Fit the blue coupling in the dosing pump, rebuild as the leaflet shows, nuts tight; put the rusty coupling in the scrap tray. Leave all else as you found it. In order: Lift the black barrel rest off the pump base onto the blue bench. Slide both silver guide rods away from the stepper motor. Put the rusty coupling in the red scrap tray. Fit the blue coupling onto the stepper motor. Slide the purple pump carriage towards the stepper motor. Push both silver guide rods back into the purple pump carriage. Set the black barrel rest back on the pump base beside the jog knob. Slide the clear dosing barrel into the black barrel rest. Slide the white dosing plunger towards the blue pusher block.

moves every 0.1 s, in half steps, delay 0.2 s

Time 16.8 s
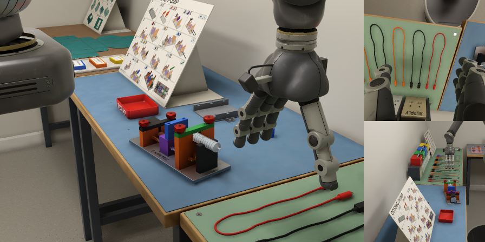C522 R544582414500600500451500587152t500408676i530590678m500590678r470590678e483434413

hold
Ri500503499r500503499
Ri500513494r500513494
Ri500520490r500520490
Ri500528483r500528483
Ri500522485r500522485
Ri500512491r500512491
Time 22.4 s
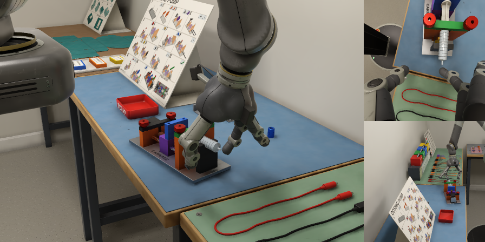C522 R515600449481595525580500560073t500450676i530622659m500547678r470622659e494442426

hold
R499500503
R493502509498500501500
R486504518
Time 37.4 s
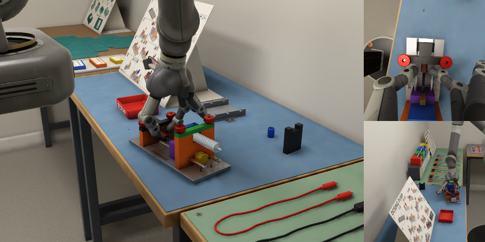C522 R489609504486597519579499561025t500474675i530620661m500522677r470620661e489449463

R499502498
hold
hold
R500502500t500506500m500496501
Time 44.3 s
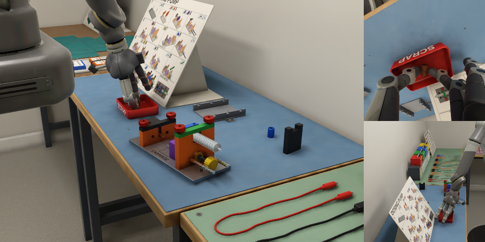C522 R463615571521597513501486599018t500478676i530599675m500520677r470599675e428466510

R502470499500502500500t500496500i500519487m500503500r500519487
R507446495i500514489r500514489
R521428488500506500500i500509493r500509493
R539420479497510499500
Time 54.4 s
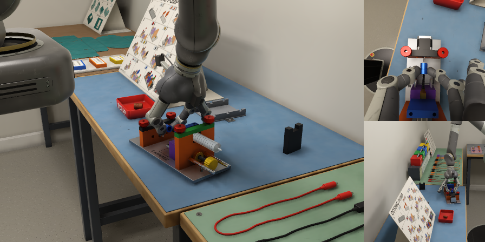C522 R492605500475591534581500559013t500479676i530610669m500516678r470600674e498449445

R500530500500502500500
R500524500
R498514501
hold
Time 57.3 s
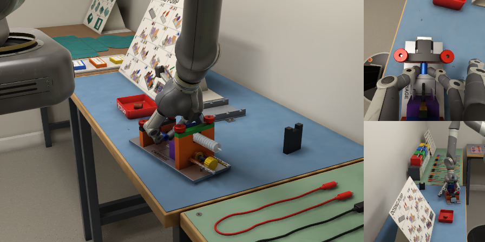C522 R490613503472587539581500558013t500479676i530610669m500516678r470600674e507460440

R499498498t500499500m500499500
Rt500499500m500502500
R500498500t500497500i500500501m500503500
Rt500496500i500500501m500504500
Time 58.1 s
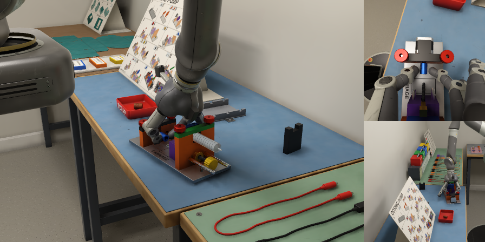C522 R490613503472587539581500558027t500473676i530613667m500524678r470606671e507460440

R500494496489498493500t500483500i500505496m500517500r500511492
R503492497486496490500t500479500m500521500
R505492496485496489500i500505496
R505494492485498489500i500505495r500505496
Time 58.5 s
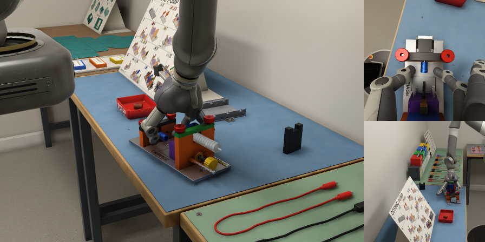C522 R490612502475591533581500559056t500460676i530619662m500539678r470620661e502455448

R508496488485498489500i500504496r500505496
R511498485482498487500i500504496r500503497
R513498482480500486500i500503497
R514498480482500486500r500501499
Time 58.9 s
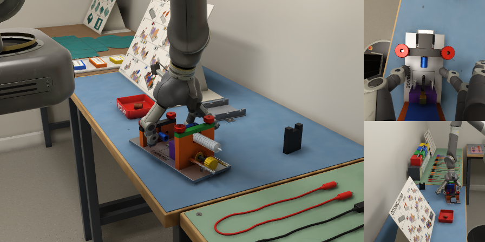C522 R492611499483596522580500560073t500451676i530620661m500547678r470624658e492449460

R516498479482500486500r500503497
R516500479480500486500i500503497
R514500482480500486500i500503497
R514500480482500486500i500503497
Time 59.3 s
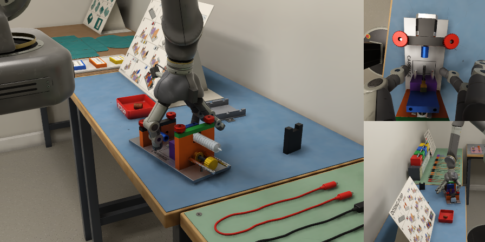C522 R496610495492599510580500560073t500451676i530618662m500547678r470622659e482447470

R516500479482500486500i500504497
R512500481482498487500
R510500486485498489500
R505500492491500493500i500505496
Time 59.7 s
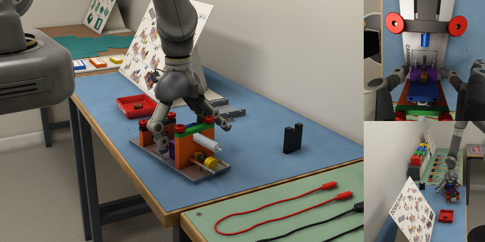C522 R499610490502600497580500560073t500451676i530617663m500547678r470622659e469447483

Ri500505496
Ri500504496
R500502500
Ri500503497
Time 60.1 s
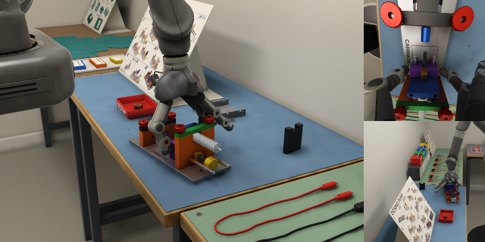C522 R500610489506599492580500560073t500451676i530623659m500547678r470622659e462449489

Rt500501500i500503497m500499500r500503497
Rt500505500m500495500
R501498497
Rt500505500m500495500r500503497
Rt500505500m500495500
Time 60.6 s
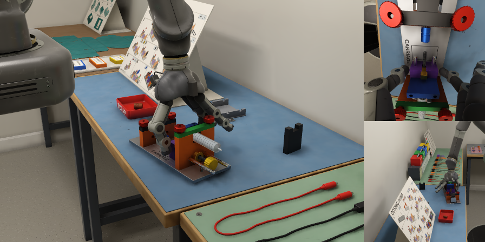C522 R500610489507599491580500560069t500453676i530621660m500545678r470622660e462449490

Rt500502500m500497500
Rt500504499i500502498m500494499r500502498
Rt500508499i500498501m500489498r500498502
Rt500509498i500494505m500487497r500494505
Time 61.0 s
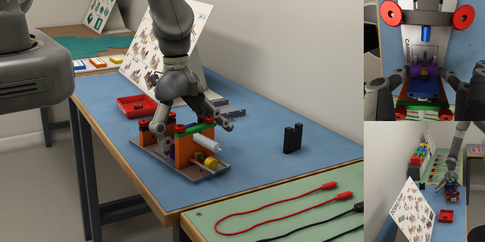C522 R500610488506599491580500560062t500456676i530621661m500541678r470621660e462449489

R494500507501498502500t500510498i500493505m500486497r500492506
R487498516503498503500t500510498i500495504r500492506
R483498523506500504500i500496503r500494504
R483500523506500504500i500494504r500494504
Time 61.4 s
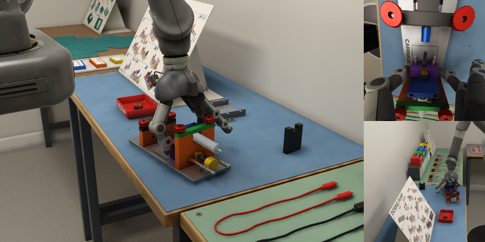C522 R499610489506600492580500561059t500457676i530612667m500540678r470614666e462448489

R483500523505500502500i500497502r500495503
R482498522503500503500r500495503
R489498515503500503500i500499501r500495503
hold
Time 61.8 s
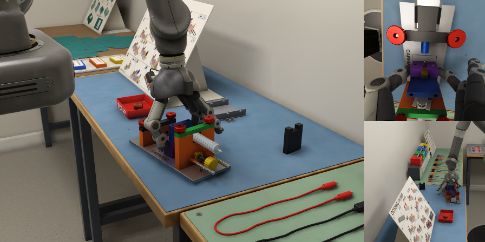C522 R495610495503600496580500560059t500457676i530607671m500540678r470607671e462448488

R500500500r500496502
Ri500501499
Ri500501499
R500498500t500504499m500494499r500501500
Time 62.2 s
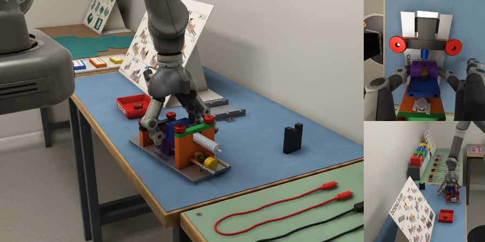C522 R494610496502600497580500560059t500457676i530607671m500540678r470602673e462448488

Rt500499500i500500501m500501500r500502499
Rt500498500m500502500
Rt500497500m500502500
R500488500t500496500m500503500
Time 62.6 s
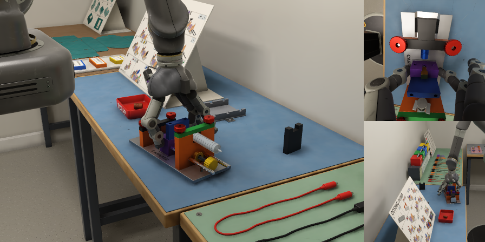C522 R494610496502600497580500560061t500456676i530608670m500541678r470602673e462447488

R500468500t500495500i500507496m500506500r500507495
R499452498i500514490m500505500r500514491
R500440500i500512492r500515490
R500444500i500509493r500513490
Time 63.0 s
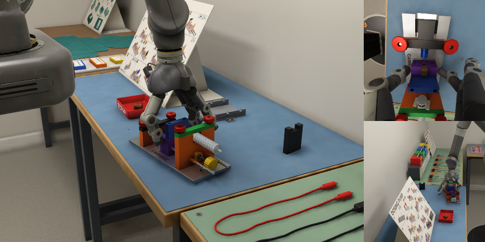C522 R494605496502600497580500560070t500452676i530607671m500545678r470606671e458443485

R500456500i500508494r500508494e463476488
R500474500i500505496
R500490500i500505496r500505496
Ri500504496
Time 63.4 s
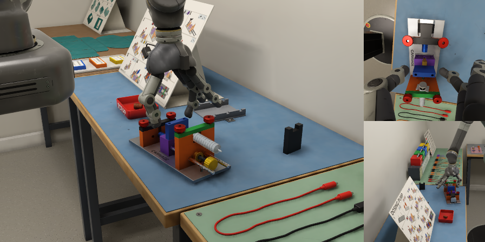C522 R494595496502600497580500560073t500451676i530617663m500547678r470619662e451437482

Ri500503497r500502498
Rt500501500m500499500r500501499
R507492491503500501500t500509500m500491500
R521482475506500504500t500512500m500488500
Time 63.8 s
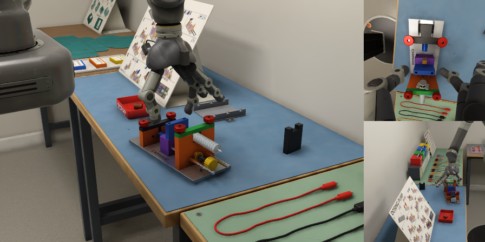C522 R494594496502600497580500560073t500451676i530621660m500547678r470624658e450437482

R529474463507500506500t500512500m500488500
R529472459507500508500t500512500m500488500
R529470459509500507500t500512500m500488500
R531472458509500507500t500512500m500488500
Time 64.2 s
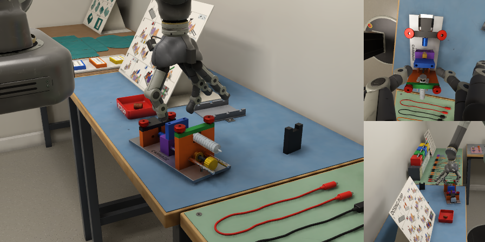C522 R499589490499600501580500561051t500462676i530621660m500535678r470625657e456433472

R532476456509500507500t500501500m500499500
R534482455509502507500t500504499i500502498m500494499r500498502
R534494455509502507500t500504500i500504497m500496500r500501500
R534504455509500507500
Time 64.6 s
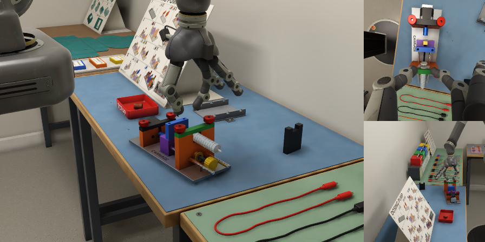C522 R506584481494599508580500561031t500471676i530621660m500526678r470625657e463429461

R534516455509500507500t500504500
R532526460509500507500i500501499m500497499r500499500e554524484
R528534462507500506500t500505498i500496503m500492497r500498502
R526540467506500504500t500501500i500500499m500498500r500501499
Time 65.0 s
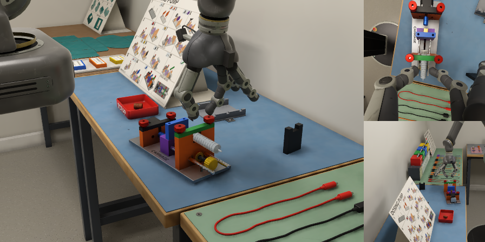C522 R513586471488598515580500560022t500476676i530624657m500521678r470624657e474433455

R522542468506500504500t500504499i500497502m500495499r500501499
R522542468506502504500t500498501i500503497m500504502r500503497
R523544470508502503500t500499501i500502498r500504496
R523544470508500503500t500499501
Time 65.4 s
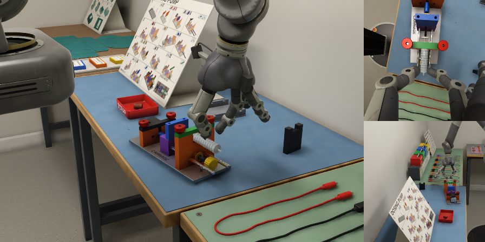C522 R518593465484597519580501561016t500478675i530622659m500517677r470622660e483438453

R525542469506500504500
R524542467506500504500i500500501
R515544477506500504500i500500501
R505544492i500501500
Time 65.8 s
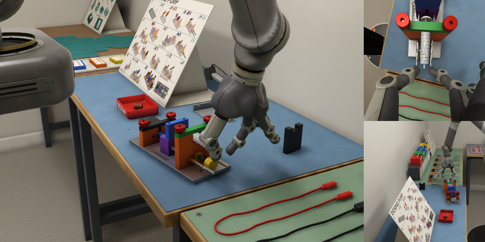C522 R523603458481595524580501560019t500477676i530624657m500520678r470621660e495447447

R500530500
R499512503
hold
hold
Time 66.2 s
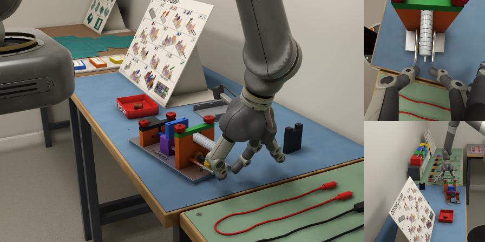C522 R525612456479594527580501560019t500477676i530625657m500520678r470621660e503455444

R490500512
R479500525502500499500
R475500531
R477500530
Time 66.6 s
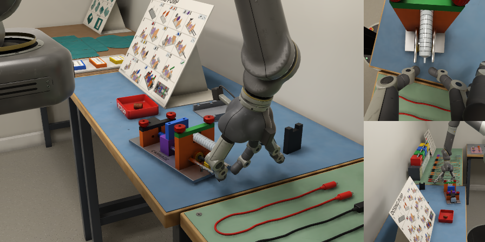C522 R524612457479594527580501560019t500477676i530625657m500520678r470621660e503455444

R476500533
R475500531
R479500525e492496518
R484500519
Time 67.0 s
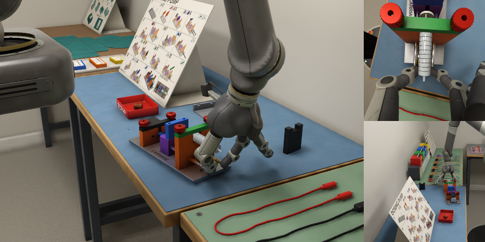C522 R519612463479594527580500560019t500477676i530625657m500520678r470621660e501454446

R489500515
R492498512
R493498511
R493500511
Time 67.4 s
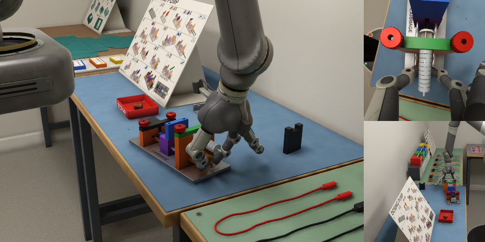C522 R515612468479594527580500560019t500477676i530625657m500520678r470621660e499453449

hold
R499500503
hold
hold
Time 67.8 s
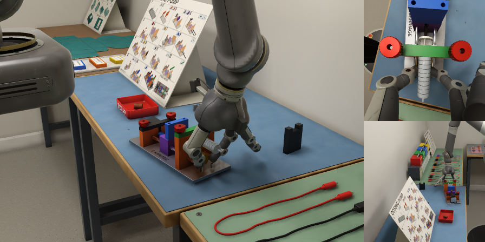C522 R514612470479594527580500560019t500477676i530625657m500520678r470621660e499453450

R499500498t500493500m500507500
Rt500492500
R497500503m500505500
R495500508t500498500
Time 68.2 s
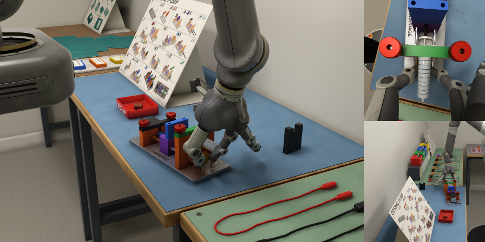C522 R514612470479594527580500560025t500475676i530625657m500523678r470621660e499453450

R492500512
R491502510
R496502506
R499500503
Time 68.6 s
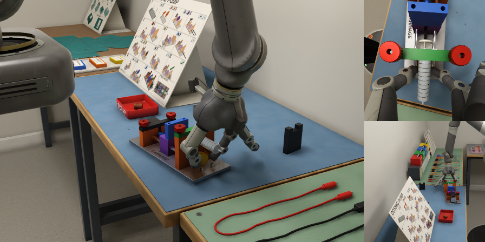C522 R513612472479594527580500560032t500470676i530625657m500526678r470621660e499452450

Rt500501500
hold
R501498497
R513488484
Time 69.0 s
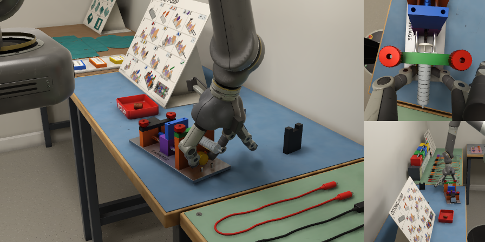C522 R512612472479594527580500560032t500471676i530625657m500526678r470621660e499452451

R526474467497500499500
R534466453
R537462450497500499500
R535466452497500497500
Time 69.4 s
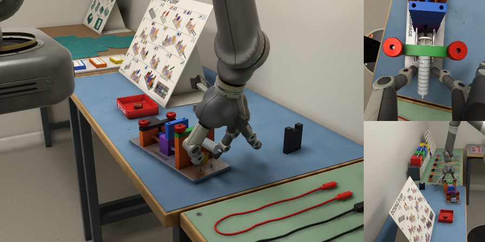C522 R515609469480594527580500560031t500471676i530625657m500526678r470621660e497450450

R527474464
R514486482
hold
hold
